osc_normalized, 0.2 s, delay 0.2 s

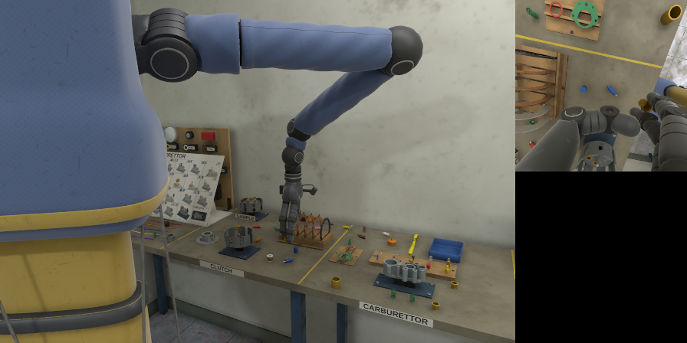R 408 -577 129, 3 1 -100, -89 46 -3, 21, tips 0 32 125, 15 88 178, -15 63 178. Base. Camera -858 -369 632, 97 -7 -22, -8 -100 -4

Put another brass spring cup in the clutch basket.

[0.185, 0.229, 0.037, 0.002, 0.000, -0.011, 0.73, 0.000, 0.000, 0.000, 0.000, 0.000, 0.000, 0.000, 0.000, 0.000, 0.000, 0.000, 0.000]
